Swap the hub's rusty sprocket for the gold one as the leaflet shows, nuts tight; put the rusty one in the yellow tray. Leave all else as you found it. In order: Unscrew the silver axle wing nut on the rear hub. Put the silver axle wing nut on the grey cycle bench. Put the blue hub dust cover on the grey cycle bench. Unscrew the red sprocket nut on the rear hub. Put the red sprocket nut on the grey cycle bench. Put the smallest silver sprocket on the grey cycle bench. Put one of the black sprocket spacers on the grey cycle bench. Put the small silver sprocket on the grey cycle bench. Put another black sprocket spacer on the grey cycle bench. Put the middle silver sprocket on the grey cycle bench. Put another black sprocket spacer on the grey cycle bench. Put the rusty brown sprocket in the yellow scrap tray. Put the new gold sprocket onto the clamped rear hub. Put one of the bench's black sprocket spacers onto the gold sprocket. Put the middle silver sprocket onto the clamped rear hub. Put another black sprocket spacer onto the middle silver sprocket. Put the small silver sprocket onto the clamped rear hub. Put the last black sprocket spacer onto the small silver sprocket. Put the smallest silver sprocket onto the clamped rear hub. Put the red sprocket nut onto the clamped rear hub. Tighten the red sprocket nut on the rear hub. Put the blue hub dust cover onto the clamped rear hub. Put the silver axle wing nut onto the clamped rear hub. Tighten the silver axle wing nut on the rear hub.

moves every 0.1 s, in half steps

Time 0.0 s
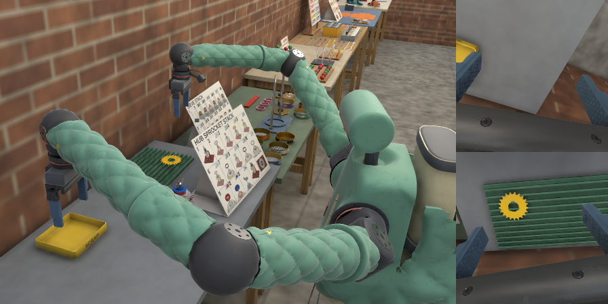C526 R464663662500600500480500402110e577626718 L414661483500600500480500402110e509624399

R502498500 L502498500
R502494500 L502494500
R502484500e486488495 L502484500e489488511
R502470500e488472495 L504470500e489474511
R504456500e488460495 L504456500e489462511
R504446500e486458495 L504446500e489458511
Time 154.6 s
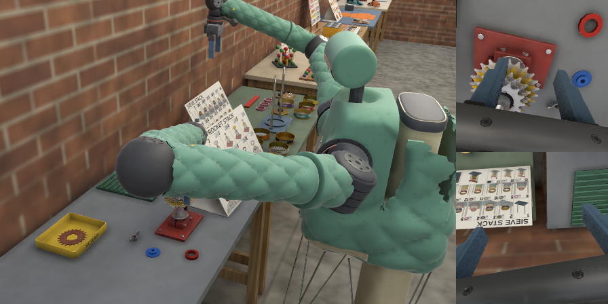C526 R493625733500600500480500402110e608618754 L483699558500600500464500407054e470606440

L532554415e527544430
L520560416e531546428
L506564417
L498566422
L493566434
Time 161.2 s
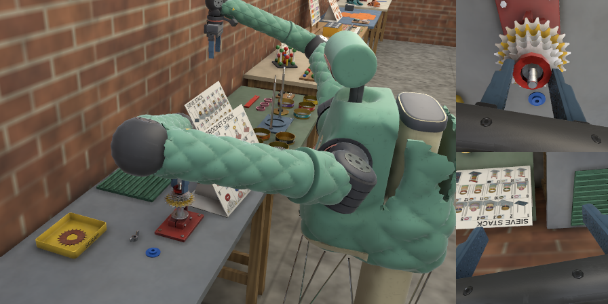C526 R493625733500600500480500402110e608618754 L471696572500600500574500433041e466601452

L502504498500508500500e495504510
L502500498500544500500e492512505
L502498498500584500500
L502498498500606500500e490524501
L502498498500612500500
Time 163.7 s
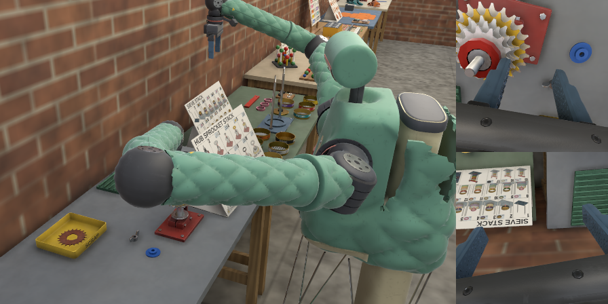C526 R493625733500600500480500402110e608618754 L465698559500600500464500407049e470609438

L474498528
L487498535
L503498540
L515498541e478496548
L528498532e483494541
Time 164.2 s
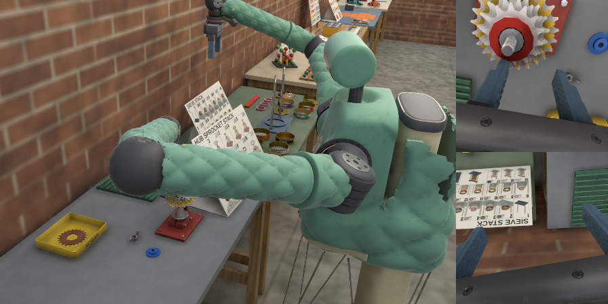C526 R493625733500600500480500402110e608618754 L462698570499600500464500407050e466609447

L540498521e486498531
L546498505e491502517
L545498489e496504504
L529498486e498504502
hold
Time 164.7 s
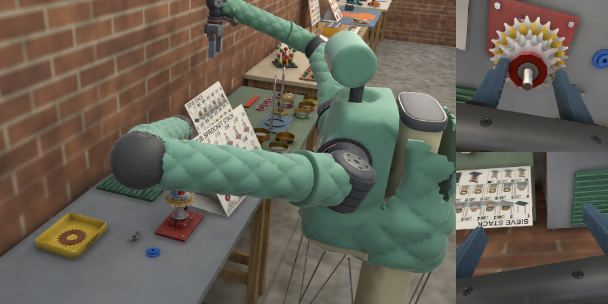C526 R494625733500600500480500402110e608618754 L470698571499600501464500407052e465607449

hold
hold
L517498487
L530500478
L530500466
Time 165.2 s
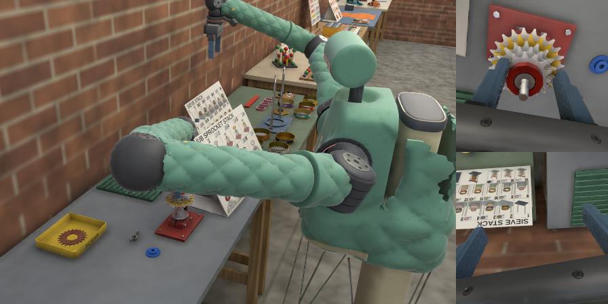C526 R493625733500600500480500402110e608618754 L474698569500600501464501407052e466607448

L517498457
L500498452
L485498455
L473500464e512502475
L466500476
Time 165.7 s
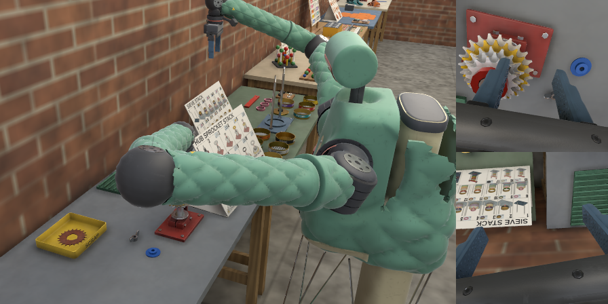C526 R493625732500600500480500402110e608618754 L472698559500600501463501407050e471609437

L461500493
L460500507
L459500515
L463500521
L474500528
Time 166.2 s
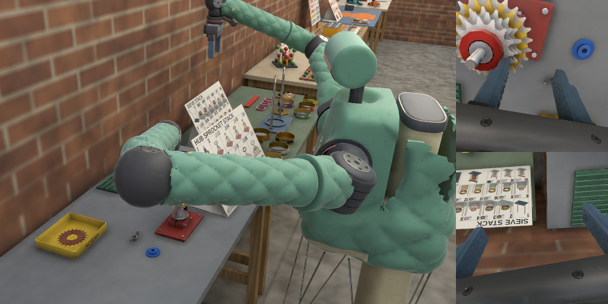C526 R493625733500600500480500402110e608618754 L463698560500600500464500407049e470610439

L485500537e475500546
L503500542e476496550
L517500541e478496548
L528500532
L538500519
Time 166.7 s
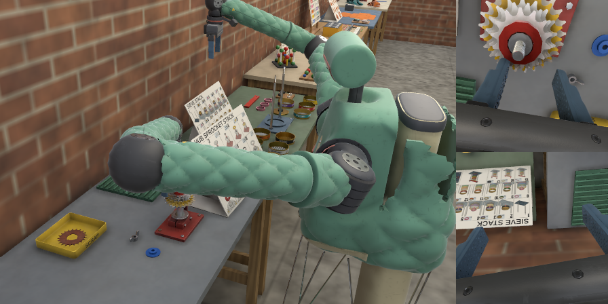C526 R493625733500600500480500402110e608618754 L463698571499600500465500406051e465608448

L546500503
L547500488
L545500479
L540500473e504498494
L530500466
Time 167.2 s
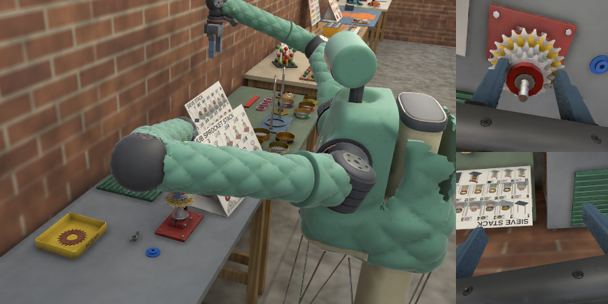C526 R493625733500600500480500402110e608618754 L474698569500600501464501407053e466608448

L517498457
L501500454
L485500455
L473500464
L466498474
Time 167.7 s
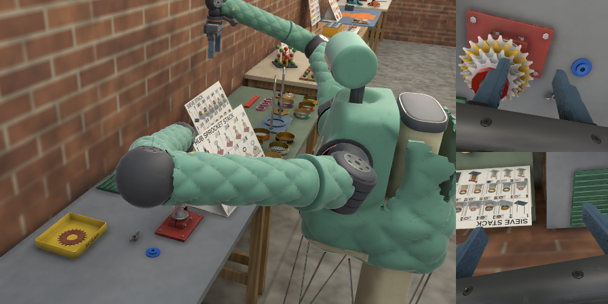C526 R493625732500600500480500402110e608618754 L473698559501600500463501407050e471609438

L459498491
L458498507e491500515
L461498517e486498525
L465498521e484500527
L474498528
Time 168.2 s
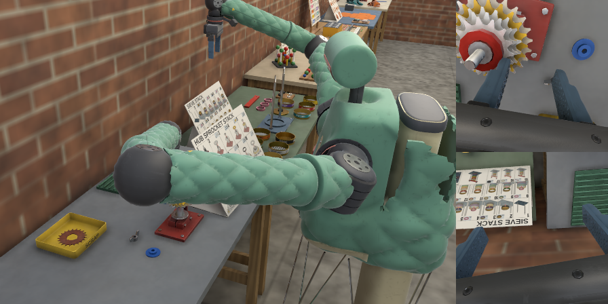C526 R493625733500600500480500402110e608618754 L462698561500600500464500407050e470609439

L485500535
L503498542
L517498541
L528498532
L540498521
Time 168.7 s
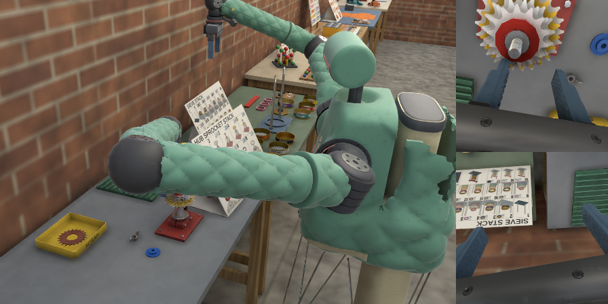C526 R493625733500600500480500402110e608618754 L462698570499600500465499406050e465608448

L553500508e492498521
L556500496e495502508
L546498493e495504508
L524498498
L504500504
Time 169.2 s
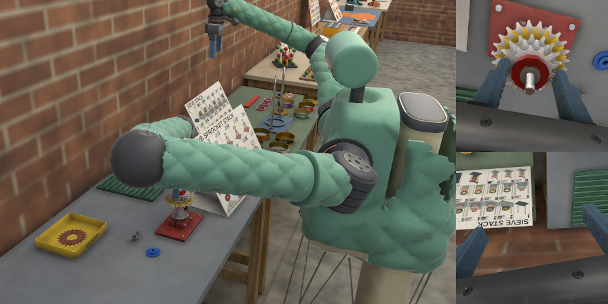C526 R494624733500600500480500402110e609618754 L471698572499600500464500407051e465607450

hold
hold
hold
hold
L504496498
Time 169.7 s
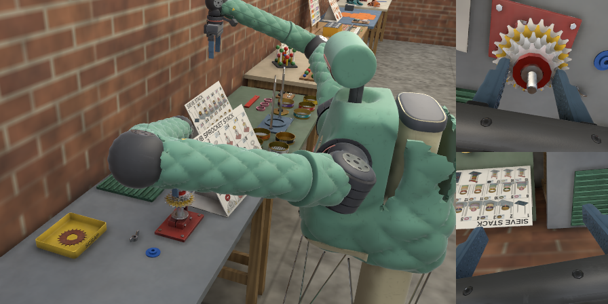C526 R493625733500600500480500402110e608618754 L471698572500600500464500407051e465607451

hold
L502498500
hold
hold
hold
hold
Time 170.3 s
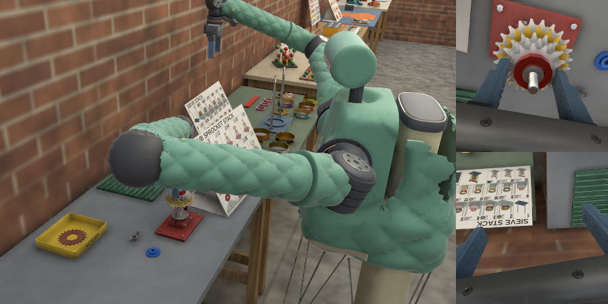C526 R493625733500600500480500402110e608618754 L471698572500600500464500407051e464607451

L502496496500490500500
L502498496500480500481
L502498498500482500500
hold
hold
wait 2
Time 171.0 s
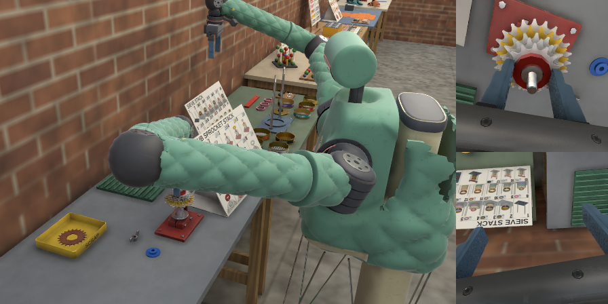C526 R493625733500600500480500402110e608618754 L471698572500600500473500404041e464607451

L502498498502522500500
L502498498502542500500e496508504
L502498498500536500500
L502498500500518500500
hold
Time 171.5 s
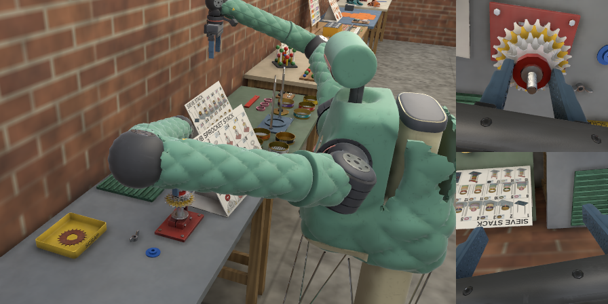C526 R493625733500600500480500402110e608618754 L471698572500600500455500411042e465607451

hold
L502498500500502500510
hold
hold
hold
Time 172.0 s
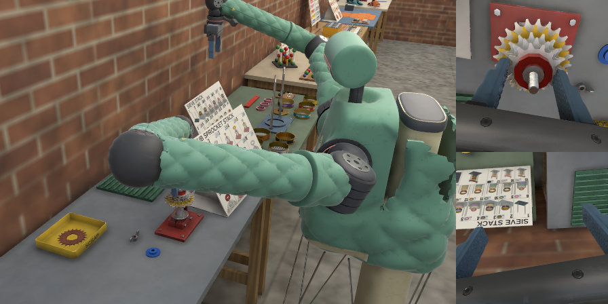C526 R493625733500600500480500402110e608618754 L471698573500600500455500411052e464607451

hold
L502496496
hold
hold
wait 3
L502500498
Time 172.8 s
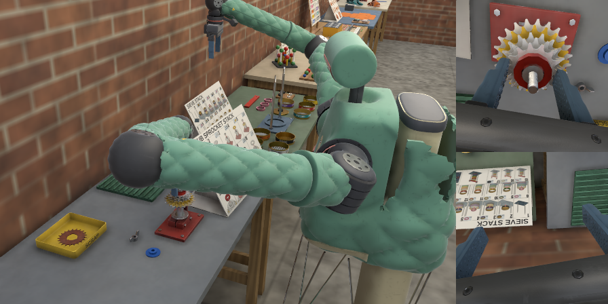C526 R493625733500600500480500402110e608618754 L471698572500600500454500411052e464607451

hold
hold
hold
L502486498
L500470496
L499446492
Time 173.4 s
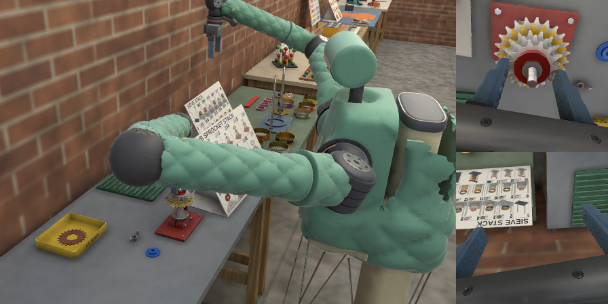C526 R493625733500600500480500402110e608618754 L471695572500600500454500411052e465606451

L497430486500498500506
L490436473500496500500
L483454459e521490462
L475488440500496500500e524506446
L466518426e523526438
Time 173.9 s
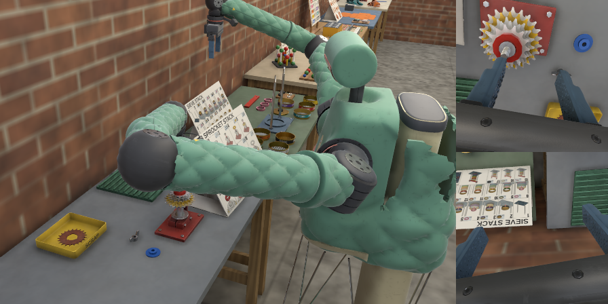C526 R493625733500600500480500402110e608618754 L467684564500600500457500410058e472602440

L464548420500496500500e521544436
L466566420500496500500e520550440
L470576426500494500500e516552451
L473584432e513554457
L473592438500496502500e510554467
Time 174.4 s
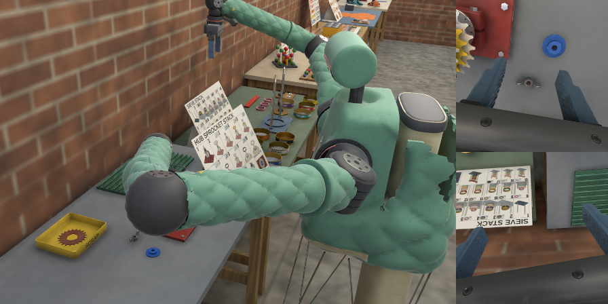C526 R493625733500600500480500402110e608618754 L458701545501600500460501408058e478615424

L476594444500494502500
L481588457
L488578469500496500500
L495558482e490526507
L499536492
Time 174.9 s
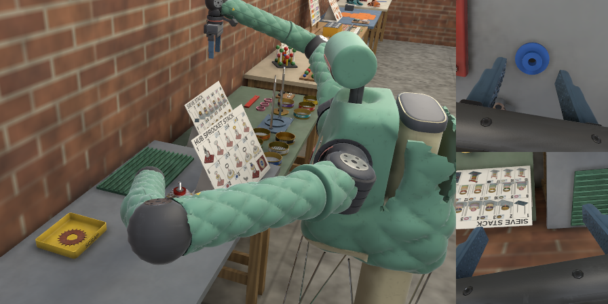C526 R493625733500600500480500402110e608618754 L454724535501600500464500407058e479626418

L502514498
hold
hold
hold
L502506498
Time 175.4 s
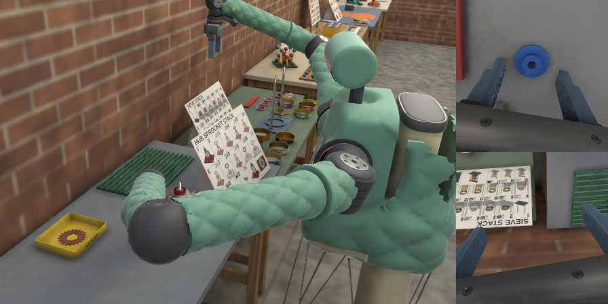C526 R493625733500600500480500402110e608618754 L454725535500600500464500407058e479626419

L500516498
L502526498
L502530498
L502524498
L500514498
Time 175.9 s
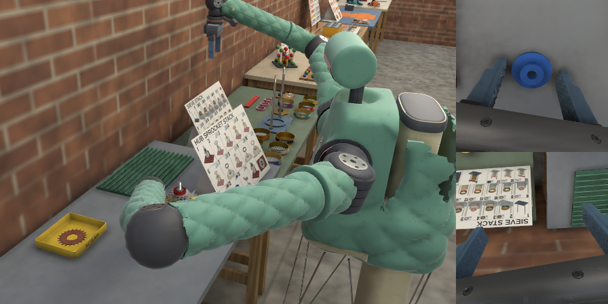C526 R493625733500600500480500402110e608618754 L454732535500600500464500407058e478630420

L502504498
hold
L502500498500500500478
hold
hold
hold
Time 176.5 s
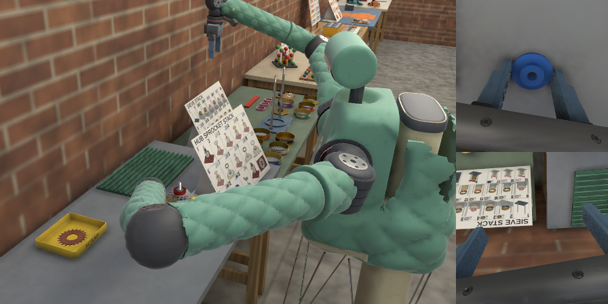C526 R493625733500600500480500402110e608618754 L454732535500600500464500407045e477630420

hold
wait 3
L502488498
L502476500
L502452502e500478504
L504430506e502466504
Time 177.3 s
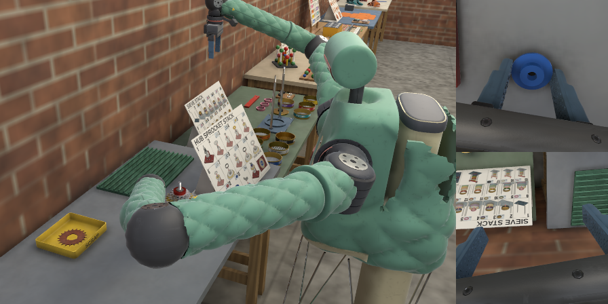C526 R493625733500600500480500402110e608618754 L454728535500600500464500407045e478628419

L509410513e501460510
L516404525e497460512
L521400537e490454527
L524404546e485450535
L526412554
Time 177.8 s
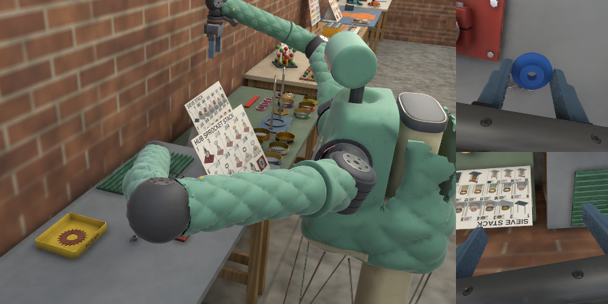C526 R493625733500600500480500402110e608618754 L457704543500600500464500407045e478616423

L531420562
L535426570
L538436575e467456575
L540450577e466458581
L538466575e466468581
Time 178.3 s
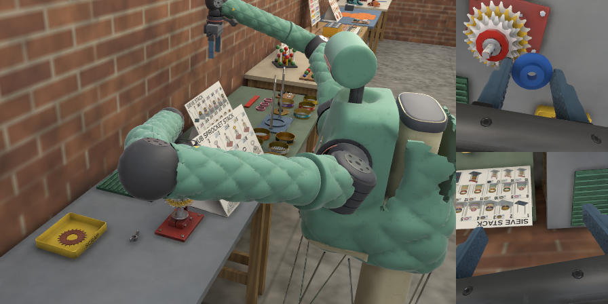C526 R493625733500600500480500402110e608618754 L466686562500600500464500407045e472604439

L531490560
L523510542
L514520521
L506520506
L502512500
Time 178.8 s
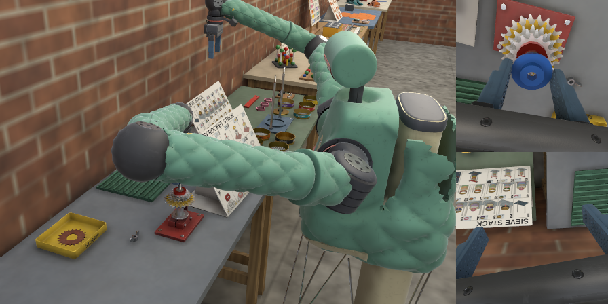C526 R493625733500600500480500402110e608618754 L471688572500600500464500407045e467603449

L502504498
hold
hold
hold
L500500498
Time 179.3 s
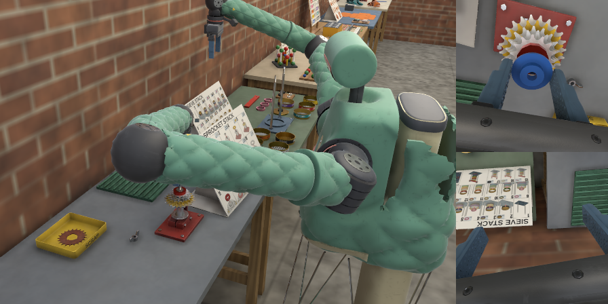C526 R493625733500600500480500402110e608618754 L471689572500600500464500407045e466603450

L502502496
L502502496
L502500498
hold
hold
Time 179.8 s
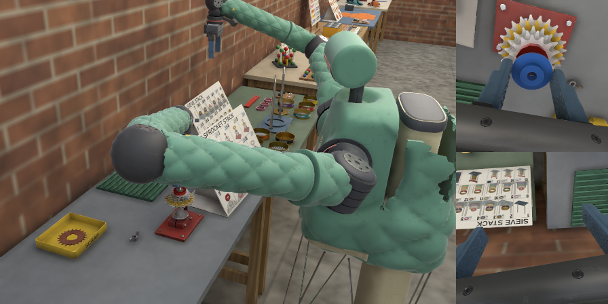C526 R493625733500600500480500402110e608618754 L471690572500600500464500407045e466604450

hold
L502506498
L502514496
L502522496
L502524498
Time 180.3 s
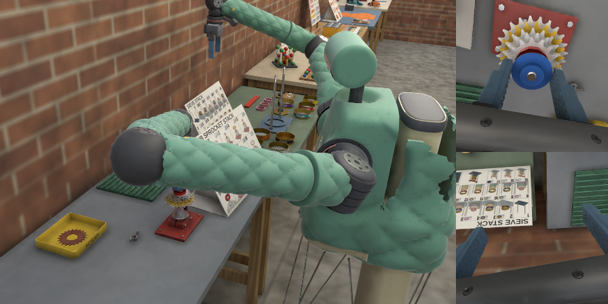C526 R493625733500600500480500402110e608618754 L471694572500600500464500407045e466605450

L502520498
L502514498500500502511
hold
hold
hold
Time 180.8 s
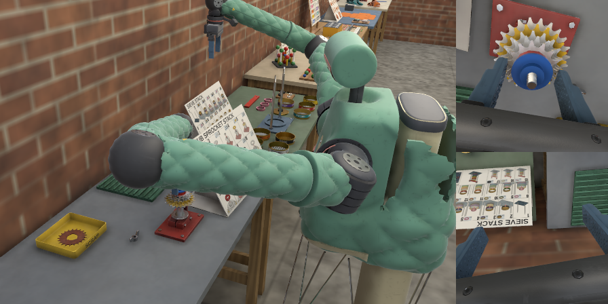C526 R493625733500600500480500402110e608618754 L471696572500600500464500407056e465607451

hold
hold
L502486498e498494506
L500474498e502486504
L492464501
L480466499500498498511
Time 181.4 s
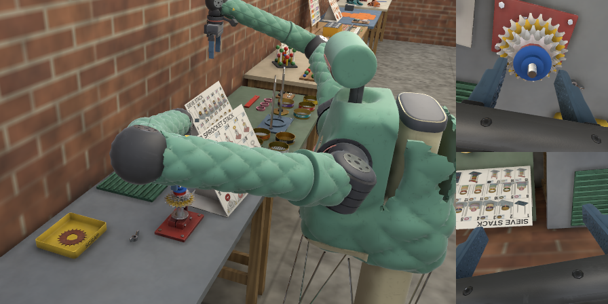C526 R493625733500600500480500402110e608618754 L470691572500600500464500407056e466604450

L454482497
L429508491
L416536478e492532495
L413554466e493538486
L422562456e495544482
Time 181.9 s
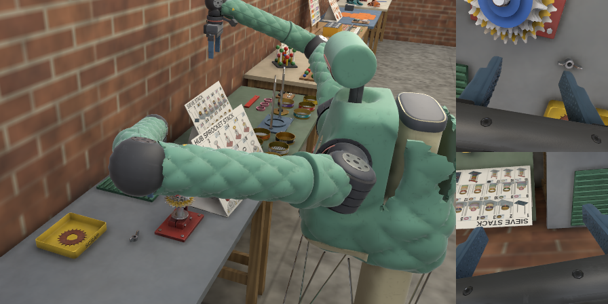C526 R493625733500600500480500402110e608618754 L450699568501600500464500407067e466609447

L432568447500498502500e498548474
L445572440e502548470
L453576437e504550468
L468574442e502546476
L478570451e501542482
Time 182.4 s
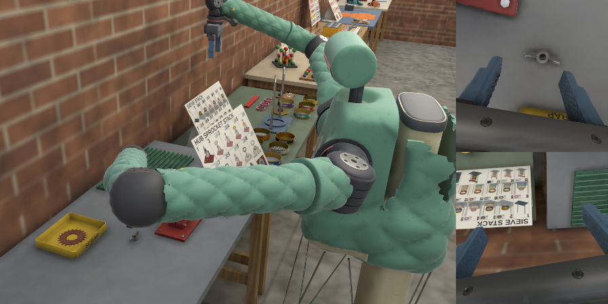C526 R493625733500600500480500402110e608618754 L437718553501600500465500406067e467621438

L490552471500498502500e498528494
L497534486
L502514496
L502502498
hold
hold
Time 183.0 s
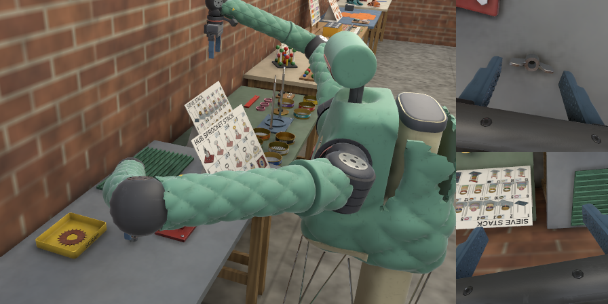C526 R493625733500600500480500402110e608618754 L436725551500600500466500406067e468625436

L502504498
L502512498500502500500
L502518498
L500520500
L502518500
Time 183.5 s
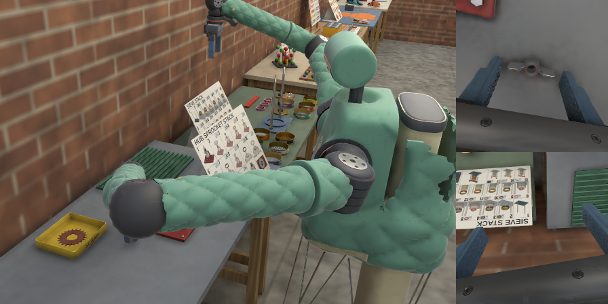C526 R493625733500600500480500402110e608618754 L436728551500600500465500406067e467627437

L502512498
hold
hold
L502496498500500500478
hold
hold
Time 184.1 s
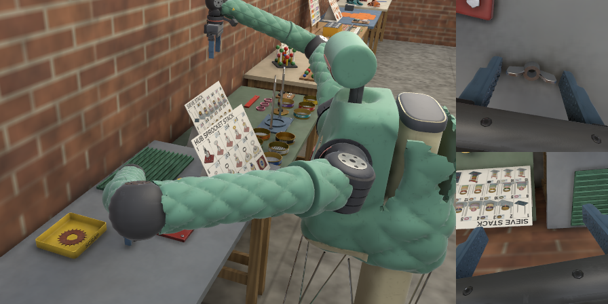C526 R493625733500600500480500402110e608618754 L436730551500600500465500406059e467628437

hold
hold
hold
L502488498
L502474500500498500500
L510454503500492500500
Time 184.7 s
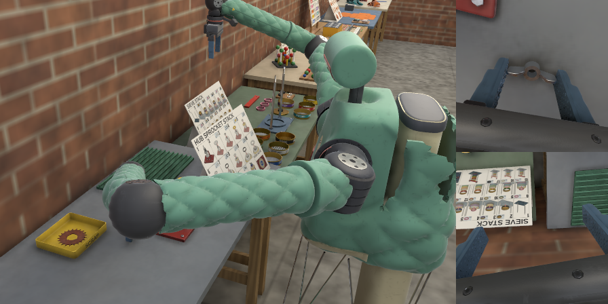C526 R493625733500600500480500402110e608618754 L436727551500600500466500406054e467627437

L521436508500484500500e502468504
L533420518500478500500e501460512
L544410525500476500500e501456514
L550412528500474500500e499460518
L552412530500474500500e500456520
